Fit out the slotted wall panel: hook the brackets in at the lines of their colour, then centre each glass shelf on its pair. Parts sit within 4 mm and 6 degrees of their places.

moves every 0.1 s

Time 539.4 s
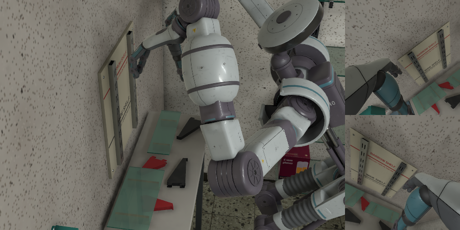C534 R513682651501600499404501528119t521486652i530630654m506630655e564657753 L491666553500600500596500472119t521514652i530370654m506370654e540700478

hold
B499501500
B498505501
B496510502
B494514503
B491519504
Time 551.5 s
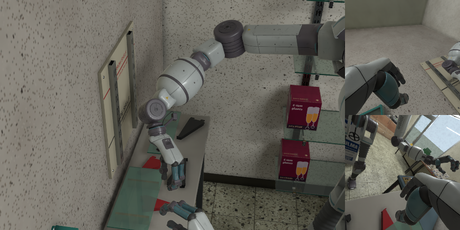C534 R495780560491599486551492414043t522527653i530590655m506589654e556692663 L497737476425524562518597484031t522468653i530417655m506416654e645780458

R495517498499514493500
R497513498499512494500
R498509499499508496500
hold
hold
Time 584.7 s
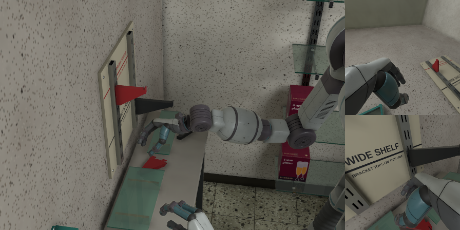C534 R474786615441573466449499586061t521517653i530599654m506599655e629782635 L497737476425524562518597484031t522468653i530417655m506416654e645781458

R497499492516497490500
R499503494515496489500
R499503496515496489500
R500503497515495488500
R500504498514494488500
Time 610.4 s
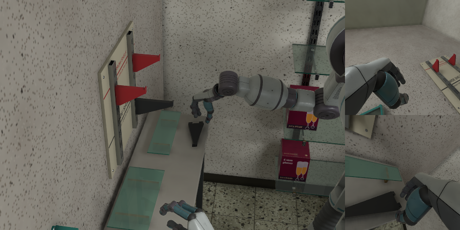C534 R534800689500600503431498572044t522526653i530590655m506590654e665770670 L497737476425524562518597484031t522468653i530417655m506416654e645780458

hold
hold
R497498497499496499500t500499500i500502500m500502500
R494495495498493497500
R491493490498489496500
R489492484497485496500
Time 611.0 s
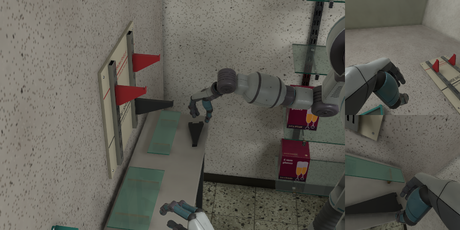C534 R532799687504600501424502566046t522525653i530592655m506592654e663768673 L498737476425524562518597484031t522468653i530417655m506416654e645780458

R490488476498482498500
R491483470498481501500
R493480466500480503500
R495480464501481505500
R496486465502482506500
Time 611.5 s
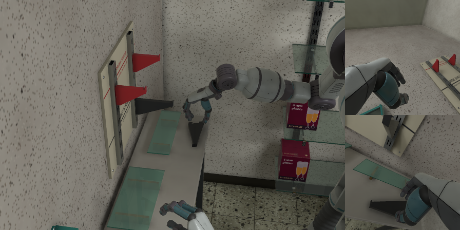C534 R527790671502600502407501537047t522525653i530592655m506592654e661765679 L497737476425524562518597484031t522468653i530417655m506416654e645780458

R496493469503483507500
R497503477504485508500
R498510484503488508500
R499515492502491506500
R500516497502493504500
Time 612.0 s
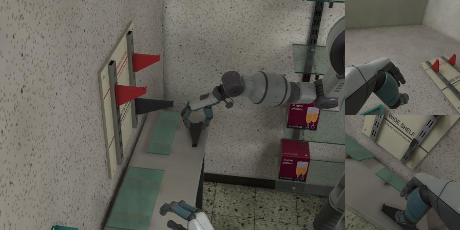C534 R525792660489599507401488512047t522525653i530592655m506592654e667764679 L498737476425524562518597484031t522468653i530417655m506416654e645780458

R500510499
R500504500500499501500
R500500500
hold
R500501500
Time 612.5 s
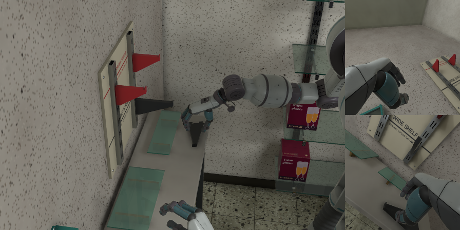C534 R525795660487599507401486509047t522525653i530592655m506592654e668763680 L497737476425524562518597484031t522468653i530417655m506416654e645780458

R498506500499500497500
R497514500498500494500
R496521500498500491500
R497526499499500490500
R498523500
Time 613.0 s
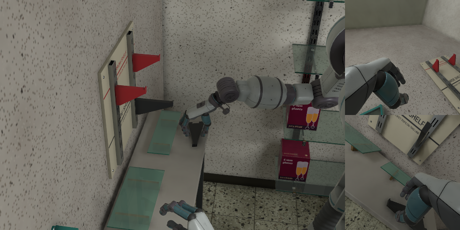C534 R525803660498600505400498509047t522525653i530592655m506592654e663764679 L497737476425524562518597484031t522468653i530417655m506416654e645780458

R500519500
R501512500
R500507500500500500500
hold
hold
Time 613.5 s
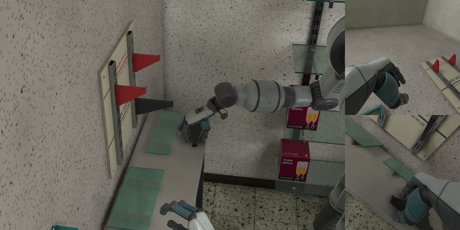C534 R525809660500600505400500509047t521524653i530592655m506592654e662765678 L498737476425524562518597484031t522468653i530417655m506416654e645780458

R500502500
hold
Rt500502500i500497500m500499500
R499500500t500505500i500494500m500496500
R498499500i500494500
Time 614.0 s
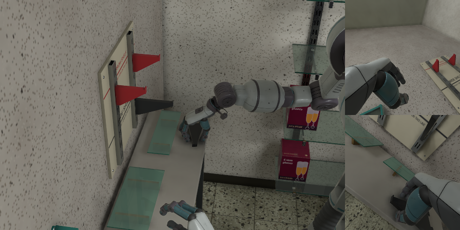C534 R525809660501600505400500509041t521527653i530588655m506589654e662765678 L498737476425524562518597484031t522468653i530417655m506416654e645780458

Rt500505500i500494500m500496500
Rt500504500i500494500m500496500
Ri500494499m500496500
Rt500504500i500494499m500496500
R500501500t500504500i500495500m500496500
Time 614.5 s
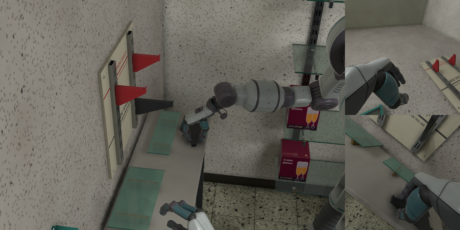C534 R524809660500600505400500509029t522532653i530579654m506584654e662765678 L498737476425524562518597484031t522468653i530417655m506416654e645780458

Rt500501500m500496500
Rt500505499i500499500m500499500
Rt501517496i500492497m500497499
Rt502527491i499486494m500493497
Rt502528491i499484494m500491497
Rt503528491i499482494m500490497
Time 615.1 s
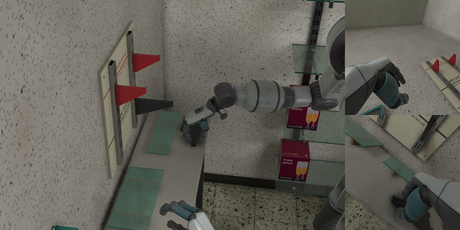C534 R524809660500600505400500509024t522535653i529578654m506582654e662765678 L498737476425524562518597484031t522468653i530417655m506416654e645780458

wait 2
Rt502528491
hold
R500499500
R501494499500501500500
R502488497
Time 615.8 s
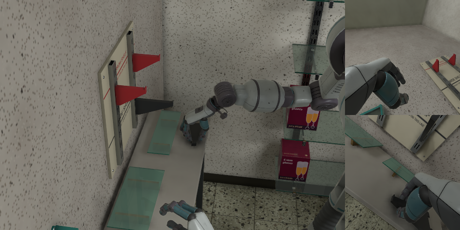C534 R524807660500600505401500510024t521535653i529577654m506582655e662765678 L497737476425524562518597484031t522468653i530417655m506416654e645780458

R500483493500501505500
R498482492500500508500
R498488493499500506500
hold
hold
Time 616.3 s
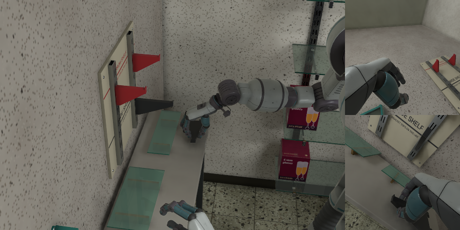C534 R523801657492600504401492511024t521535653i529577654m506582655e664766677 L498737476425524562518597484031t522468653i530417655m506416654e645780458

hold
R498494495500500505500
R495488488499500510500
R492484479497499513500
R490482473495498515500
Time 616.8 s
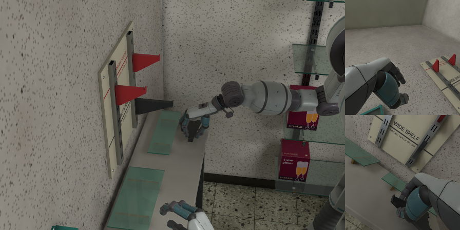C534 R520796651478598501403478510024t521535653i529577654m506582655e667768673 L498737476425524562518597484031t522468653i530417655m506416654e645780458

R488482468494496517500
R487483466493496517500
R488484464492495517500
R488484463491494516500
R489485463490493515500
